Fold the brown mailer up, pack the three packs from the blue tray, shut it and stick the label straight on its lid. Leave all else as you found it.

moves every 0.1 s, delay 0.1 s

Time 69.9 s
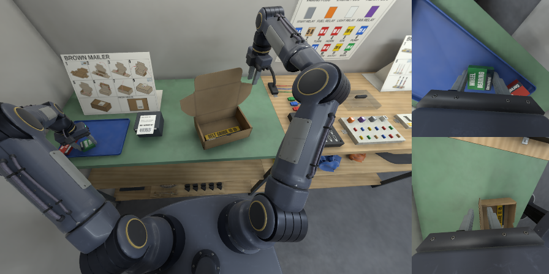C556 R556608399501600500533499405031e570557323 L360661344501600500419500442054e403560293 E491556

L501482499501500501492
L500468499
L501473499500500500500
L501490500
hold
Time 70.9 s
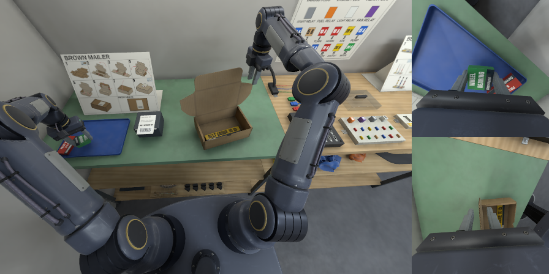C556 R556608399501600500533499405031e571557323 L362649344500600500418500443054e406554289 E491556

L545469500500504500500
L549481500500504500500
L553490500500504500500
L554497500500503500500
L554499500500503500500
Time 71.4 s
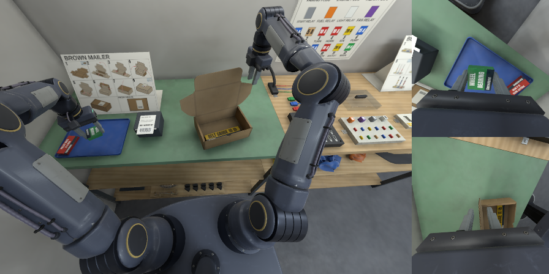C556 R556608399501600500533499405031e570557323 L385636344500600500414500449054e417542281 E491556

L555499500500504499500
L555499500500504499500
L554499500500504500500
L555499501500504500500
L554499500500504500500
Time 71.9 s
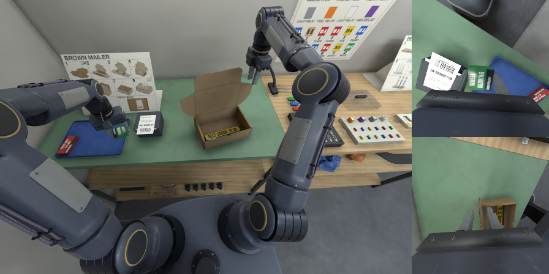C556 R556608399501600500533499405031e570557323 L414636345500600500411500455054e425537278 E491556

L555499500500504499500
L555499500500503499500
L554499500500503500500
L555499501500504500500
L553498502500504500500
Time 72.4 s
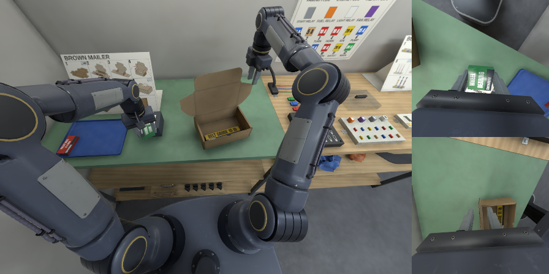C556 R556608399501600500533499405031e570557323 L443636346500600500408500460054e433536279 E491556

L553498506500504499500
L553498510500504499500
L550499515500503500500
L549498519501502500500
L550498522
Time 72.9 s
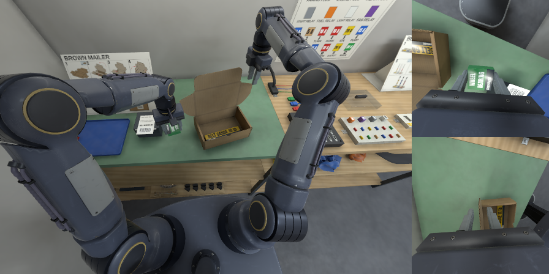C556 R556608399500600500533499405031e570557323 L470636350500600499406499467054e445538287 E491556

L549497522
L549497522
L549497522
L548499521
L547502521
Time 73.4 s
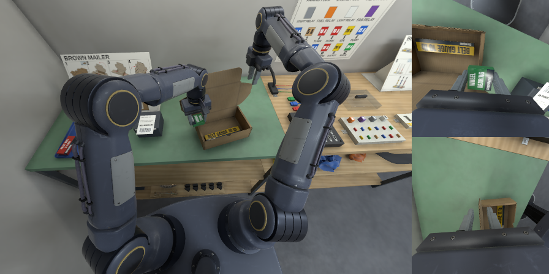C556 R556608399500600500533500405031e570557323 L496635362500600500405500467054e461546298 E491556

L541514518
L531529514
L517543508
L506549503
L499542499
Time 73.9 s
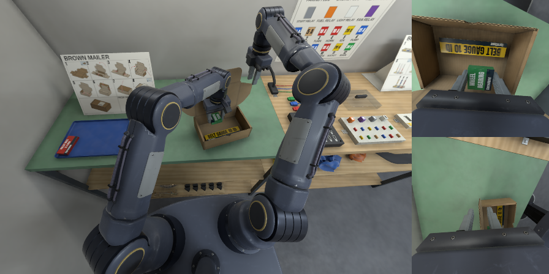C556 R556608399500600500533500405031e570557323 L515646371500600500405500468054e476561308 E491556

L498531498
L498516499
L498505499
hold
hold
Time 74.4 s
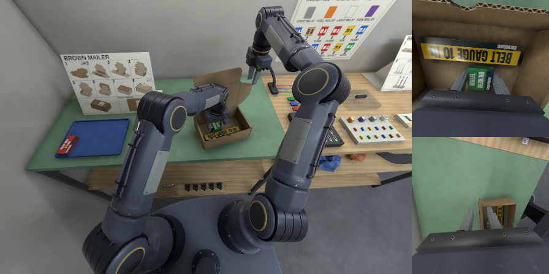C556 R556608399500600500533499405031e570557323 L515660371500600500405500468054e478567311 E491556

hold
hold
L498498499
hold
L498499499
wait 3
L499499498500500500510
L499499498500500500509
hold
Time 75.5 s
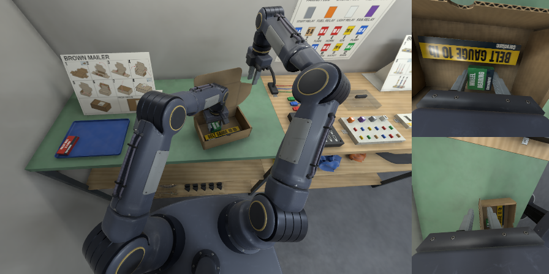C556 R556608399500600500533499405031e570557323 L515660371500600500405500468054e477566311 E491556

hold
hold
hold
L499487499
L499466499
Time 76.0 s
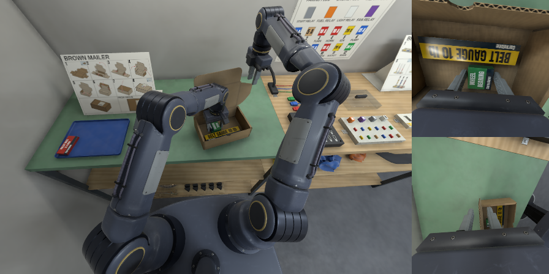C556 R556608399500600500533499405031e570557323 L515660371500600500405500468063e477566311 E491556

L497450497
L492445494
L480456488
L466471480
L455486474499501500460
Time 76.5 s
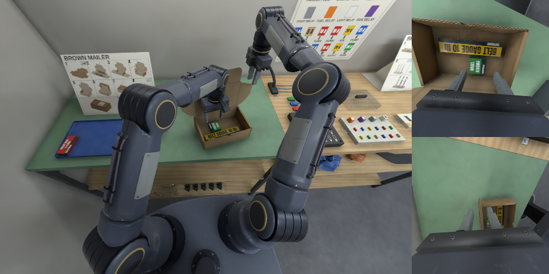C556 R556608399500600500533499405031e570557323 L511639369500600501405500468063e472555305 E491556

L453495473500501500460
L452499472500502500460
L452500472500503500500
L451500472499504500469
L451500472499505500500
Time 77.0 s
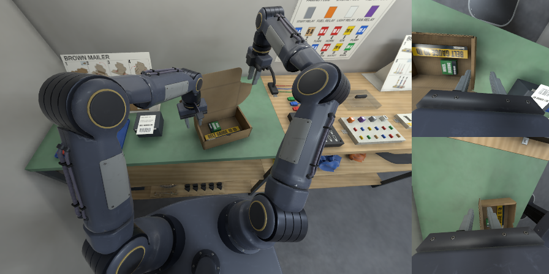C556 R556608399500600500533499405031e570557323 L487635355500600501404501471036e455541292 E491556

L450501473500505500500
L450501476500505501500
L448500481500504501500
L446500488500504500500
L445501494499504500500
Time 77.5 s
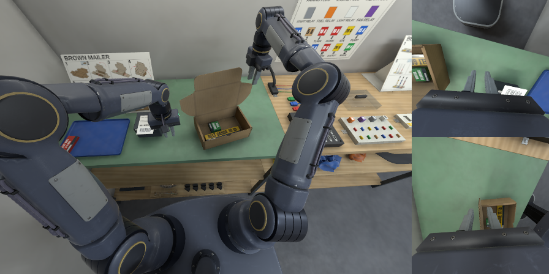C556 R556608399500600500533499405031e570557323 L461636343500600501402500479019e439535280 E491556

L445501499499505500500
L445501501500505501500
L445501501500504501500
L445501500500504500500
L444501500500505500500
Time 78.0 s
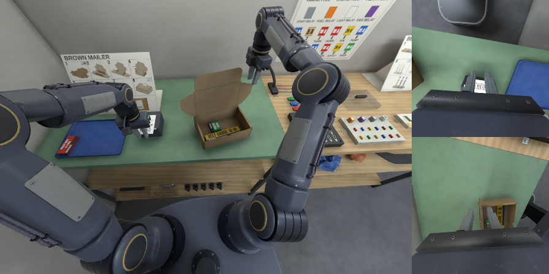C556 R556608399500600500533499405031e570557323 L433637342500600500401500487019e428536276 E491556

L445501501500505501500
L444501501500504501500
L445501501500504500500
L444501500500504500500
L445501501501505501500
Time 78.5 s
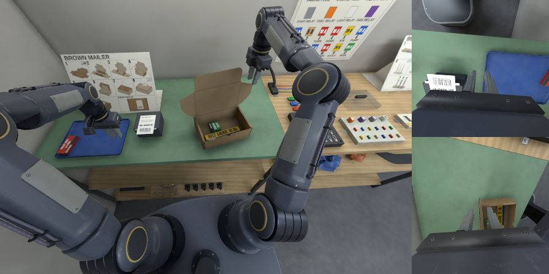C556 R556608399500600500533500405031e570557323 L403637343501600500400500495019e419539277 E491556

L445501501501505501500
L445501501500505500500
L444501500500504500500
L445501501500504500500
L446502501500504501500
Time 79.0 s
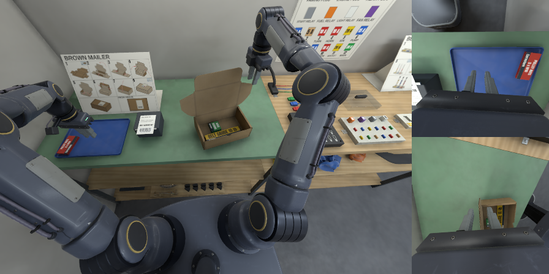C556 R556608399500600500533500405031e570557323 L374638344501600500400501504019e410547282 E491556

L447505501501505501500
L447510501501505501500
L449515500500504501500
L453519500500503500500
L464516500
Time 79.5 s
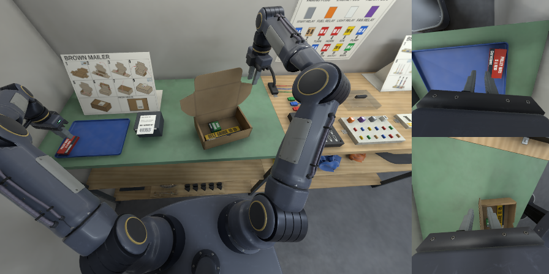C556 R556608399501600500533500405031e570557323 L346643344500600500401500512019e397562289 E491556

L480509500
L494502500
hold
hold
hold
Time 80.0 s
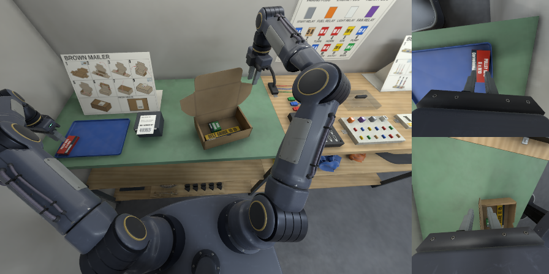C556 R556608399501600500533499405031e570557323 L336648345501600500401501514019e391573292 E491556

hold
hold
L503498500
hold
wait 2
L501516500500498500500
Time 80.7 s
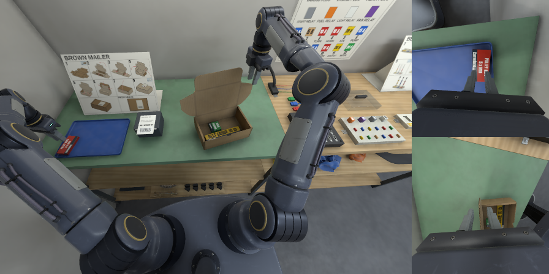C556 R556608399501600500533499405031e570557323 L336647345500600500401500513019e392572292 E491556

L501530501500496500500
L501529501500497500500
L501516500
L504507500
L508503500
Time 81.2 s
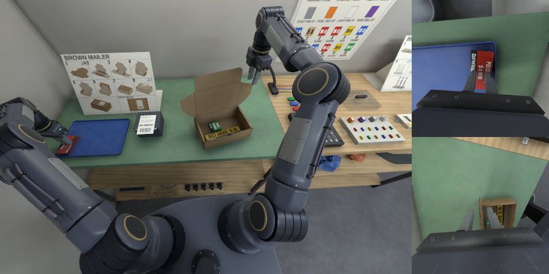C556 R556608399501600500533499405031e570557323 L336657346500600500400500510019e391576293 E491556

L511503501
L510503501
L510503500
L511503501500500500540
L508498500500500500540
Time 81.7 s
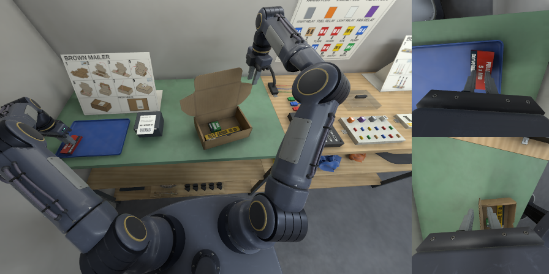C556 R556608400501600500533499405031e570557323 L340657346500600500400500510019e392573293 E491556

L504493499500500500540
L501492499500500500540
L500495499500500500540
L501499499500500500531
L501499499
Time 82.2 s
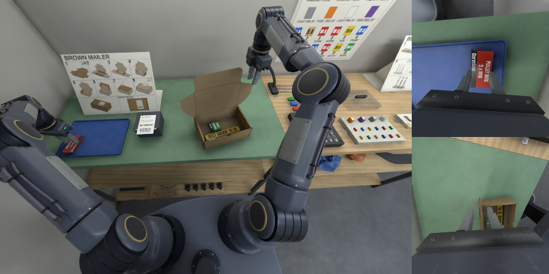C556 R556608399501600500533499405031e570557323 L342656347500600500400500510047e393571293 E491556

hold
hold
hold
hold
L500503499
L499507498500499500500
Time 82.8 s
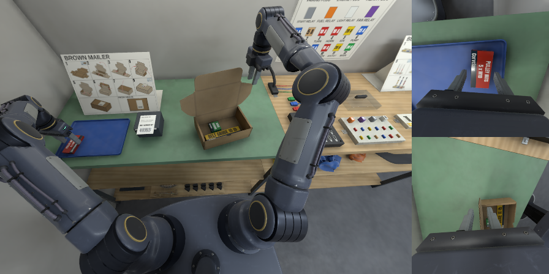C556 R556608399501600500533499405031e570557323 L342656347500600500400500510063e393571293 E491556

L499511498
L500511499
L501507499
L501503499
hold
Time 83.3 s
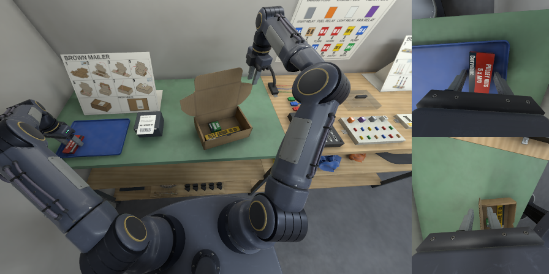C556 R556608399501600500533499405031e570557323 L342661346500600500400500509063e393573293 E491556

L500499499500500500480
hold
hold
hold
hold
hold
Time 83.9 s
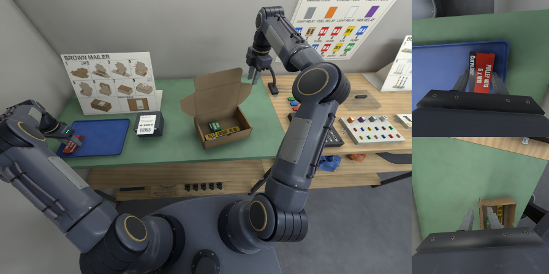C556 R556608399501600500533499405031e570557323 L341661346500600500400500509049e392574294 E491556

L501497499
L501482499500500500493
L501469499501500500504
L501473499
L501490499500500500500
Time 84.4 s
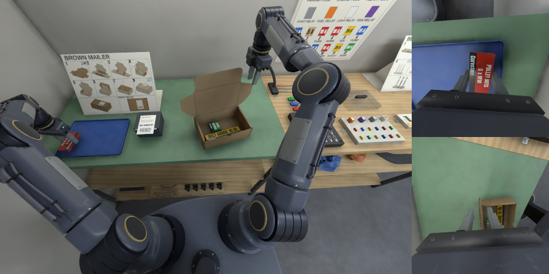C556 R556608399501600500533499405031e570557323 L341653346500600501400500509049e393571292 E491556

hold
hold
hold
L501498499
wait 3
L514481498500505500500
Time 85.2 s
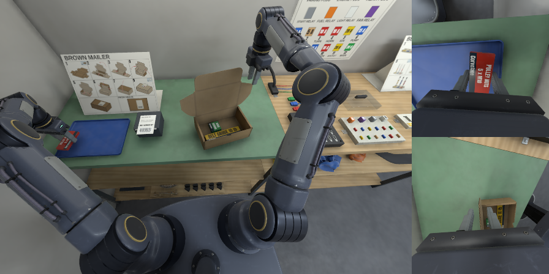C556 R556608399501600500533499405031e570557323 L341652346500600500400500509049e394570292 E491556

L527464498500511500500
L538460498500513500500
L545468497500514500500
L550481497500514500500
L552491497500513500500
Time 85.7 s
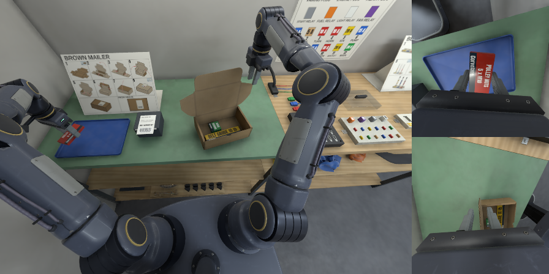C556 R556608399501600500533499405031e570557323 L358637346500600501404499528049e402556286 E491556

L553497496499513500500
L555498497499513499500
L554499497500513499500
L555499497500514500500
L555499497500514500500
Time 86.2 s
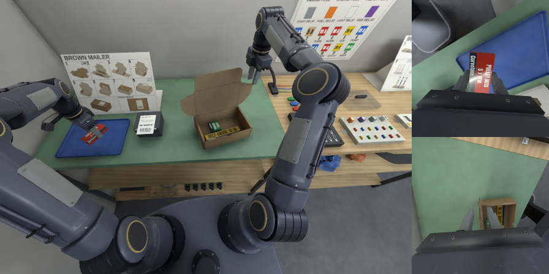C556 R556608399501600500533499405031e570557323 L386636345500600500414500550049e411544278 E491556

L555499497500513500500
L554499496500513499500e515491497
L554499497500513499500
L554499497500513500500
L554499497500513500500
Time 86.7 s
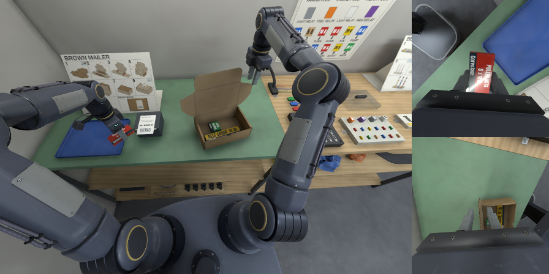C556 R556608399501600500533499405031e570557323 L415636343500600500428500570049e419539275 E491556

L555499496500514500500
L554499496500514499500
L555499497500514499500
L554499497500513500500
L555500498500513500500
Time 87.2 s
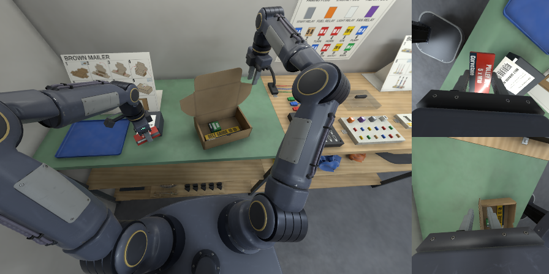C556 R556608399501600500533499405031e570557323 L443636342500600500448500585049e425537276 E491556

L554499499500513500500
L553498503500512499500
L552498507500510499500
L552498511500506500500
L552498514
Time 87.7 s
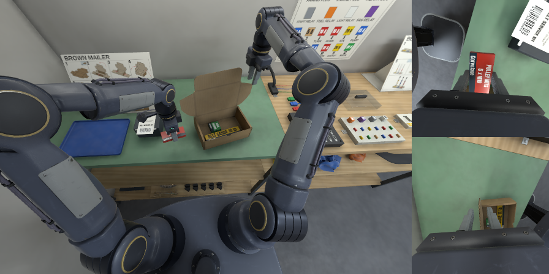C556 R556608399501600500533499405031e570557323 L472636344500600500467500594049e434538285 E491556

L551498515
L551498515
L551498515
L552498515
L550498515
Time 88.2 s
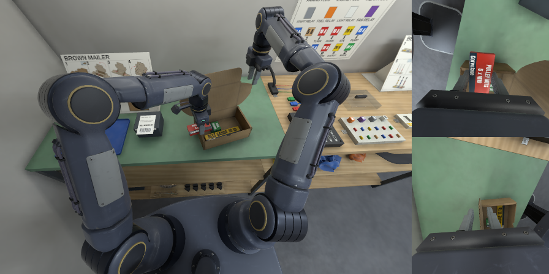C556 R556608399500600500533500405031e570557323 L499635353499600500467500595049e450544297 E491556

L550500515
L549507514
L542517512
L527532508
L512544504
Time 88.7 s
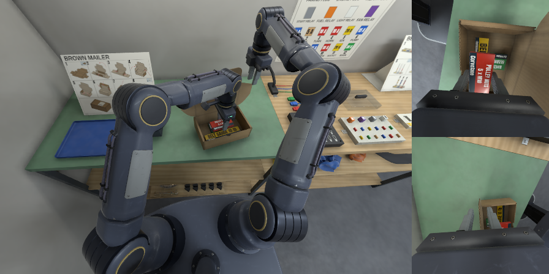C556 R556608399500600500533500405031e570557323 L523640360499600499467500595049e470556306 E491556

L502542501
L499532499
L499516498
hold
hold
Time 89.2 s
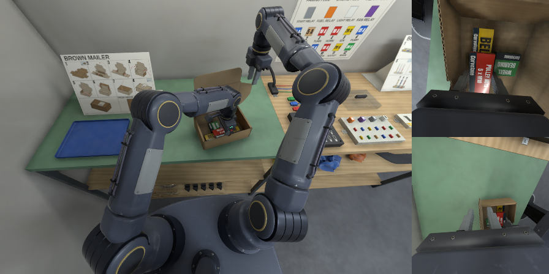C556 R556608399500600500533499405031e570557323 L525657361500600500467500595049e474564311 E491556

hold
hold
hold
L497499499
hold
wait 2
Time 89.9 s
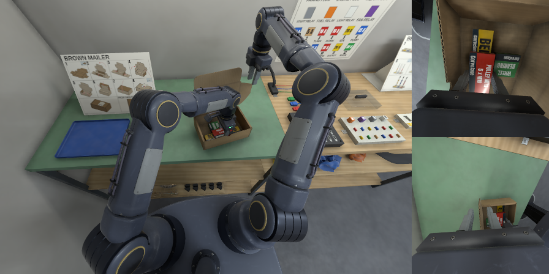C556 R556608399500600500533499405031e570557323 L525656361500600500467500595049e474564311 E491556

L499499499500500500510
L499499499500500500509
hold
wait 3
L499497498
L499480498
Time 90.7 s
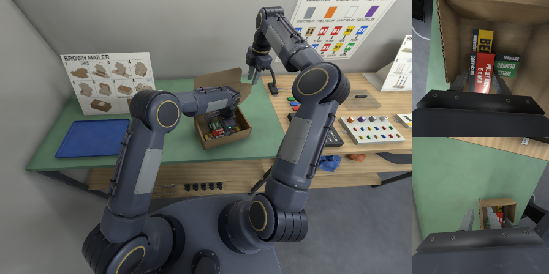C556 R556608399500600500533499405031e570557323 L525656361500600500467500595058e474564311 E491556

L499459498
L494448498
L487449496
L476456493
L465461490500501500472
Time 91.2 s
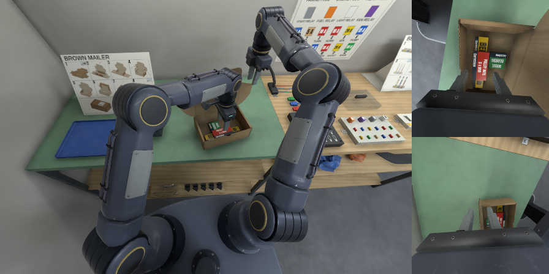C556 R556608399500600500533499405031e570557323 L521635360500600500467500595058e470556306 E491556

L458466488
L456469488500500500500
L456471488
L455470488
L456471490
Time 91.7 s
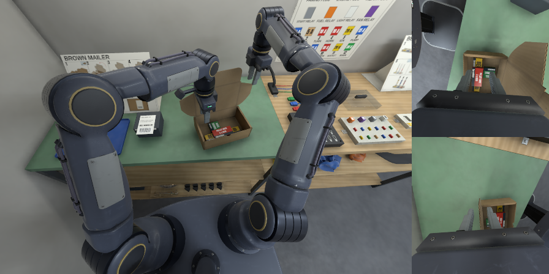C556 R556608399500600500533499405031e570557323 L500619355500600500468500595034e453543295 E491556

L456472495
L461478511
L468486529
L478494542
L487500543
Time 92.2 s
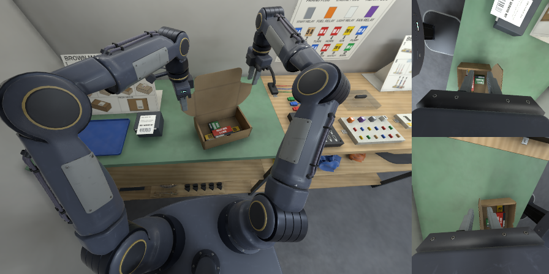C556 R556608400500600500533500405031e570557323 L480607361500600500468500595030e443540291 E491556

L493501530
L497501513
L498499503
hold
hold
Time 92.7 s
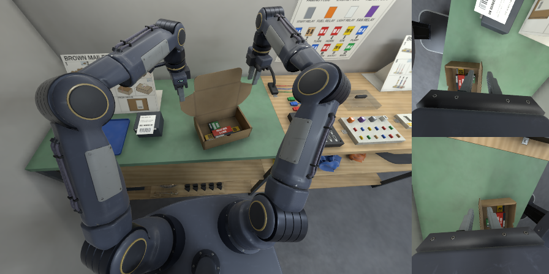C556 R556608399500600500533500405031e570557323 L477608372500600500468500595030e445547300 E491556

hold
L500500498
R499500499 L500501498
R499509499499500500500 L500509500499500499500
R499520500498500500500 L500520501498500499500
R499527500498500499500 L500528502497500499500
